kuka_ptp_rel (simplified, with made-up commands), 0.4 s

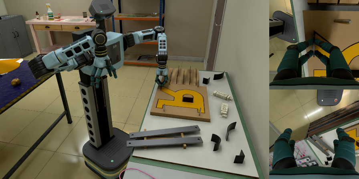R joints 129 73 -94 124 -61 110 146, 337 -270 326, 0 0 -100, 0 100 0, 112, tips 19 -66 131, 19 66 131, -19 66 131, -19 -66 131. L joints 105 72 -120 129 -97 75 82, 363 258 75, 0 0 -100, 91 42 0, 0, tips 19 7 131, 19 -8 131, -19 -8 130, -19 7 130. Torso joints 696. Base. Camera 1042 -878 794, -55 67 -50, 78 62 -3

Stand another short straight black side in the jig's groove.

L: GRIP(14.3)
L: SET_thumb({thumb_x 0.0, thumb_y 10.4, thumb_z 1.2})
L: SET_index({index_x 0.0, index_y -10.3, index_z 1.4})
L: SET_middle({middle_x 0.0, middle_y -11.5, middle_z 1.4})
L: SET_ring({ring_x 0.0, ring_y 11.3, ring_z 1.3})
